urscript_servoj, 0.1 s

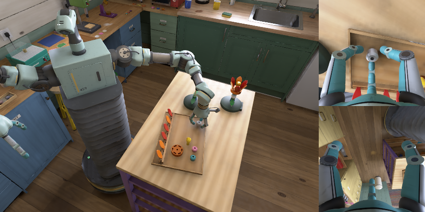R joints -17 128 31 111 -85 103 94, 377 -352 347, 0 0 -100, 0 100 0, 142, tips 0 -82 147, 71 41 147, -71 41 147. L joints 53 74 -62 91 -131 100 -14, 425 517 29, 0 0 -100, 100 2 0, 46, tips 0 31 146, 27 -16 147, -26 -16 147. Torso joints 406. Base. Camera 995 -51 991, -61 32 -73, 46 89 0
servoj([-0.2909, 2.2315, 0.5397, 1.9441, -1.4854, 1.7936, 1.6362]) # right
rq_move(0) # right
set_thumb([0.000, -0.082, 0.147]) # right
set_index([0.071, 0.041, 0.147]) # right
set_middle([-0.071, 0.041, 0.147]) # right
servoj([0.9301, 1.2940, -1.0788, 1.5959, -2.2777, 1.7400, -0.2435]) # left
rq_move(173) # left
set_thumb([0.000, 0.031, 0.146]) # left
set_index([0.027, -0.016, 0.147]) # left
set_middle([-0.026, -0.016, 0.147]) # left
set_torso([0.406])
set_base([0.000, 0.000, 0.0000])

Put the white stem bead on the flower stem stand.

rq_move(189) # left
set_thumb([0.000, 0.027, 0.146]) # left
set_index([0.022, -0.013, 0.147]) # left
set_middle([-0.022, -0.013, 0.147]) # left
